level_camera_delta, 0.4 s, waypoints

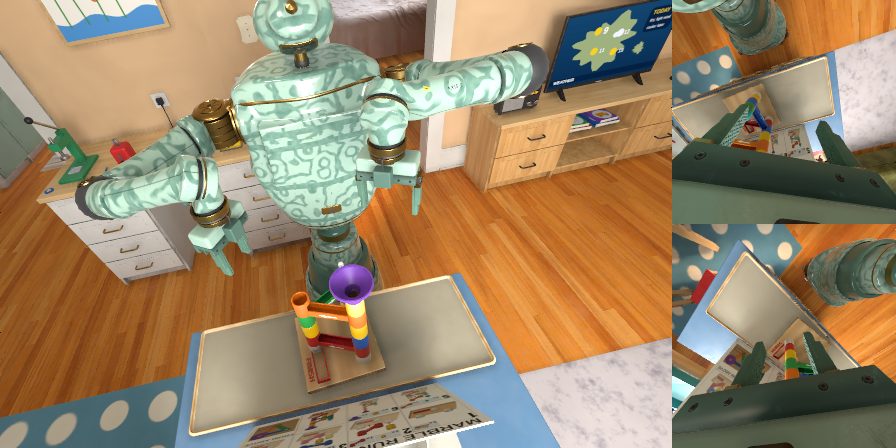R -282 514 457, 0 100 -1, 39 1 92, 53. L 51 457 518, 1 100 0, 94 -1 -35, 95. Base. Camera 814, -9 69 72, 99 13 0

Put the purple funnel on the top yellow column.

done
